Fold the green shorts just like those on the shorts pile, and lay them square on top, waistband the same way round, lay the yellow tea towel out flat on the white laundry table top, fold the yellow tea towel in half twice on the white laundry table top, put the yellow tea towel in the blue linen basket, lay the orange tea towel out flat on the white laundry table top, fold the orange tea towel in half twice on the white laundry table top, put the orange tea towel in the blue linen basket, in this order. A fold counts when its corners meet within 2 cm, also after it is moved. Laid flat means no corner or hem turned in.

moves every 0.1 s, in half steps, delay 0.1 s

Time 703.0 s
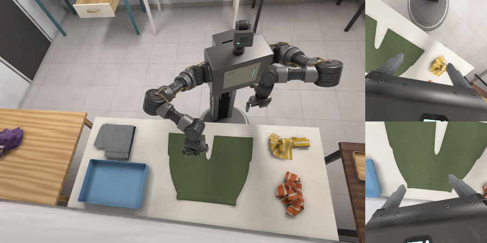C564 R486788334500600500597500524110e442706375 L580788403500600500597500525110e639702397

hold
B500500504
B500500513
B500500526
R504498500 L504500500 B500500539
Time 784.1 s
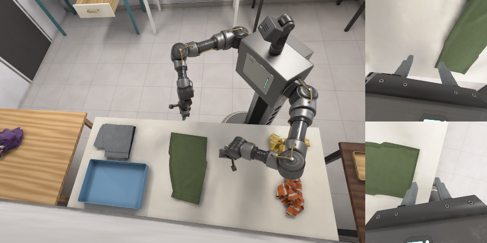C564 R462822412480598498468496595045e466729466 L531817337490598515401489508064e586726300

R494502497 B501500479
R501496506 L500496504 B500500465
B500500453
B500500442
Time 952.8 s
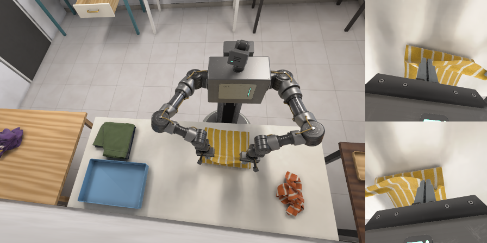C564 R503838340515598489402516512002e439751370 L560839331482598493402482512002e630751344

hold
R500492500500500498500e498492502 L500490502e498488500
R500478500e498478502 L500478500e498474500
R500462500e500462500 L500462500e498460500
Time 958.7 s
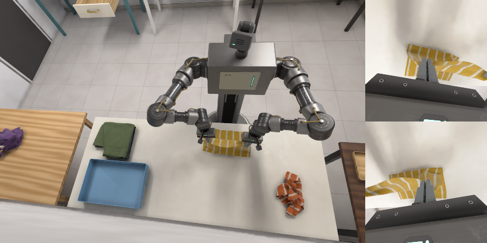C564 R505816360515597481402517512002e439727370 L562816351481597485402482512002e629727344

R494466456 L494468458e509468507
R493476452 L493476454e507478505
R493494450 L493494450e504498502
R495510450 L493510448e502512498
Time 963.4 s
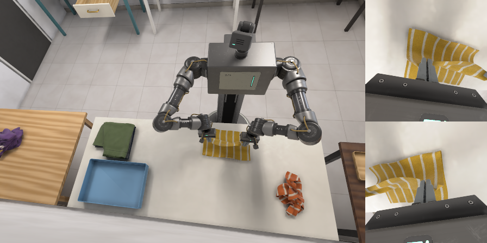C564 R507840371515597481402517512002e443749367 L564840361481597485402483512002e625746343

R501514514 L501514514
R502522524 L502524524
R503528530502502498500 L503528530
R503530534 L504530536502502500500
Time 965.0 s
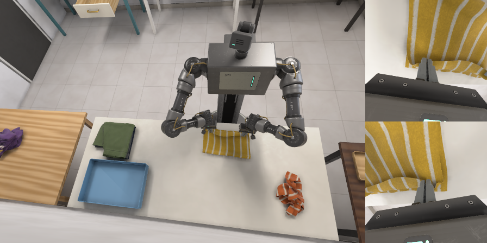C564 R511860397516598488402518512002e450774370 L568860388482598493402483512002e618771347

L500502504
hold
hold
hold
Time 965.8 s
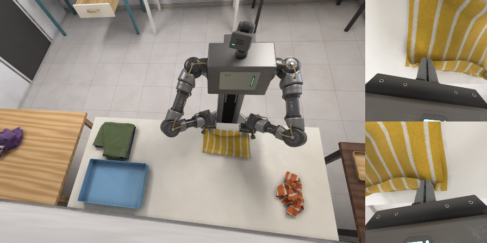C564 R510859396517598489402518513002e448773370 L567859386482598494402483512002e619769347

R495466452502498500500 L496466458502502500500e519450486
R495462448502498500500 L495462454502502500500
R495460448504500500500 L493460454504500500500
R495460450 L494460456
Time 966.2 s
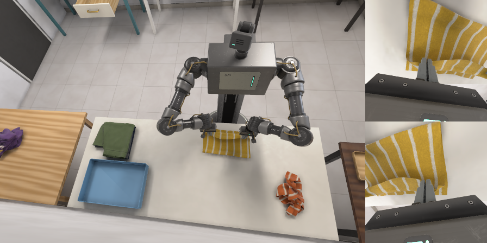C564 R509851385517598491402518512002e444762369 L566851377482598496402483512002e623759344

R493458450502498500500e489440495 L494458456502500502500
R493458452e490444497 L496458460
R495458450500496500500 L496456460500498500500
R495456452500496500500 L496456460500496500500
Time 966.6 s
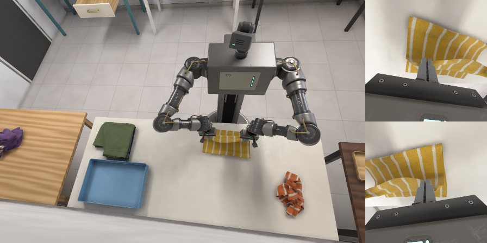C564 R508842375517598493402517511002e441751368 L565842368482598496402482511002e627749343

R495456454500496500500 L494456460500494500500
R495456452498494500500 L494456460498494500500
R495456452498494500500 L494456460498494500500
R495454454498494500500 L494454462498494500500
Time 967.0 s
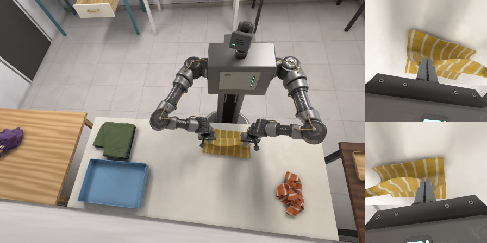C564 R507833365517598492402517507002e439742369 L564833360482598495402482507002e629740343

R496454456498494500500 L496454464498494500500
R495452454498494500500 L496454464498492500500
R495454454 L497454466e502454504
R495454454498494500500 L495454468498494500500
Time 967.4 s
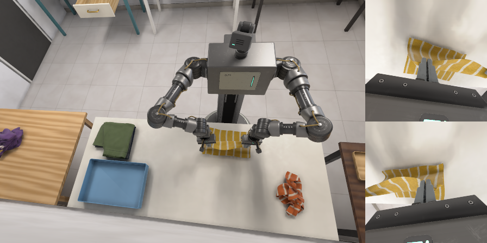C564 R506823355517598492402517503002e438734369 L563823352482598493402483503002e630732343

R496454456498494500500 L495454472498494500500
R496452456498494500500 L495454474498492500500
R496452456498492500500 L496452476498492500500
R497454454498490498500 L496452480498488500500
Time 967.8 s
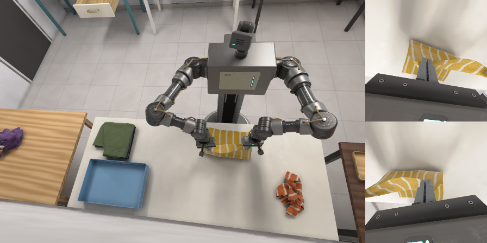C564 R505813346517598492401517498002e438727370 L562813347483598491402482498002e630724344

R497454454498486498500e506466503 L496452482498486500500
R498452456496484498500e508466503 L496454484496484500500
R500452456496484498500e508468503 L497454486496484500500
R502452456496486496500e512474501 L497452486496482500500
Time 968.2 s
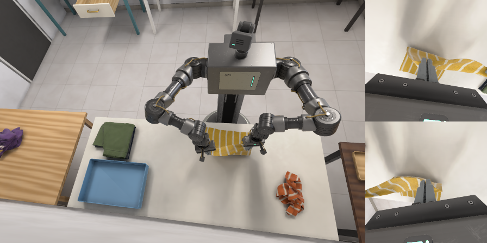C564 R505803336519598492403518487002e439720371 L561803343483598487402482488002e630716346

R504454455498486496500e514474499 L497454488496482500500
R504452455496486498500 L497452488496484500500
R506454455496484498500 L497452488496484500500
R506454455496484498500 L497454488496484500500
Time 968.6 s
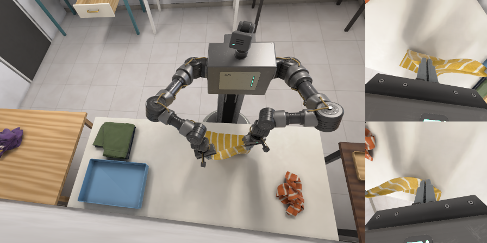C564 R505794327522597492405519476002e443714370 L561793341485597482405481477002e629709348

R508454455498484498500 L497454490496484500500e492450519
R508452455496486498500 L497452488496482500500e490438525
R508452457496486498500 L497452488498482500500e490448523
R508452457496484498500 L499452486498484500500e494460519
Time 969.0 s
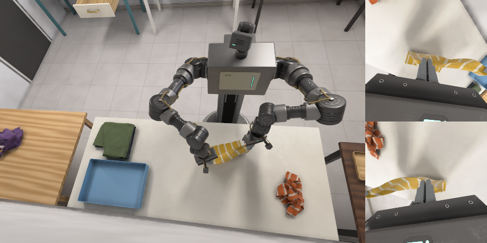C564 R507783317524597492408520465002e449709369 L560783338487597478408480465002e627698353

R510454457498484498500 L500454484498484500500e496466517
R514454456498486498500 L500454484498484500500e492460521
R516456456498486498500 L502454484498486500500e489454527
R516456458498486498500 L504454483498486498500e491458527
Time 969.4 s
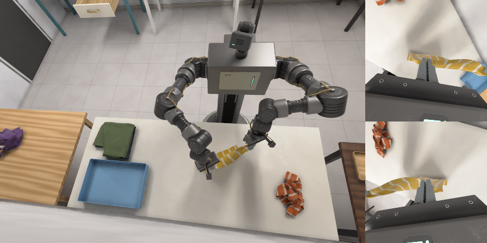C564 R509774308526596494413521455002e459703367 L560774335490596475413479456002e626690357

R518454458498486500500 L504454483498484498500e492468521
R522454458498486500500 L506456483498484498500e494472519
R524456457498488500500 L508456481498486498500e494466523
R524458457498488498500 L508456481498486500500e493460529
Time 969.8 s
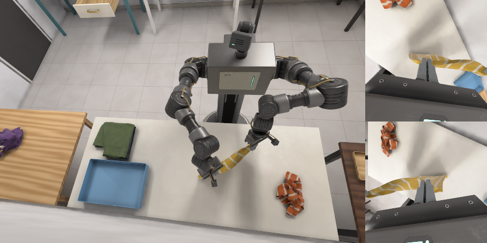C564 R513765299528596495418521447002e477699365 L561764331494596473418480447002e624683362

R524458459498488498500 L508458483498486500500e493466527
R521464468496488500500 L507466485498488498500e494478519
R516472476498492500500 L505474489500492498500
R507486487500496500500 L501486494500496500500
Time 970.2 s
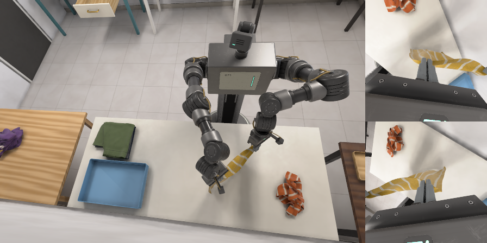C564 R518757292528596496422520440002e495701364 L563757328497596471422479440002e623677366

hold
hold
hold
hold
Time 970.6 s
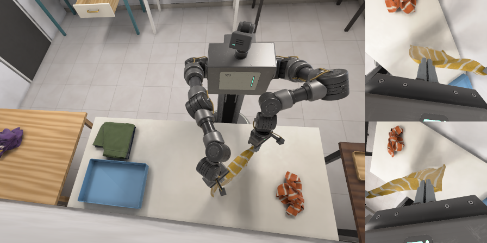C564 R518757292528596497423521440002e496701364 L563757327496596471423479440002e623677366

hold
hold
hold
hold
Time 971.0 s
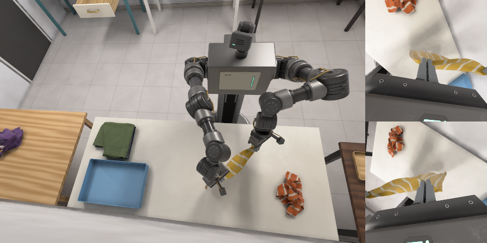C564 R518757292528596497423521440002e496701364 L563757327496596471423479440002e623677366

hold
hold
hold
hold
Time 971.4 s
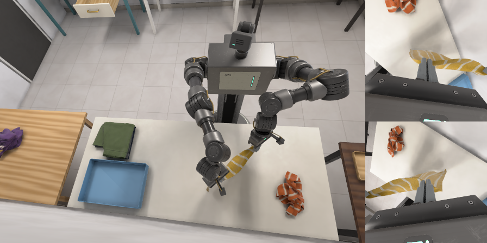C564 R518757292528596497423521440002e496701364 L563757328496596471423479440002e623677366

R496510504 L497510506
R491522511 L493522513502500500500
R484534520502498500500 L486534519502500502500
R477540526504498502500 L480540524504500504500
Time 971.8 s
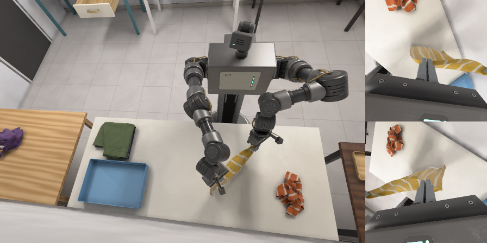C564 R516761294528596497423521440002e491701364 L561761330496596472423479440002e622679364

R471542533506498503500 L477542532506500503500
R470540537507498505500 L473540535506500503500
R470534539507498505500 L470536539507502505500
R470532541507498505500 L468532541507502505500
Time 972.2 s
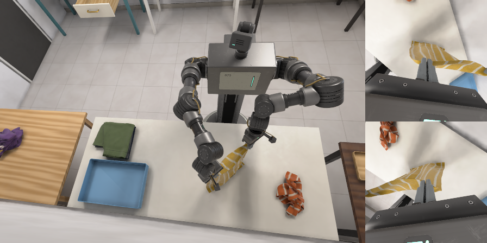C564 R510769301525597501423521440002e478701364 L556769337493597476423480440002e619684361

R470532541506498503500 L470532539507502505500
R470534541506498503500 L472536539507502505500e479514490
R472536537504498504500 L472538537505502506500e477516490
R473538535505498506500e459504508 L471538535504500504500
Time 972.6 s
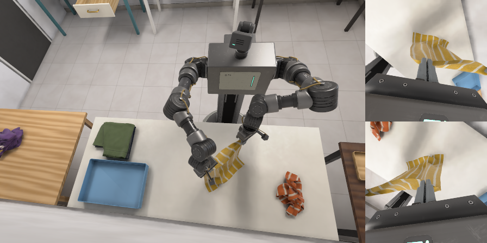C564 R504777309522597505423521440002e466703365 L550777345489597480423479440002e615687358

R473540535507498505500e465506508 L473538535506500503500
R473540535506498503500e464510506 L473540535506502503500
R473542533504498504500 L475542535505502506500
R475542533504498504500 L473542535505502506500
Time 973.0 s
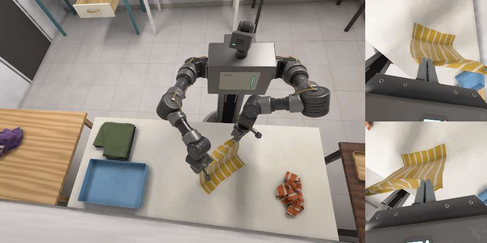C564 R498785317519598509423521439002e458705367 L544785352486598484423479440002e609693355

R475540535504498504500 L473540533504500504500
R473540535506498503500 L473540533504500504500
R473542535506498503500 L475542535504502504500
R473542535506498503500 L473542535505502506500
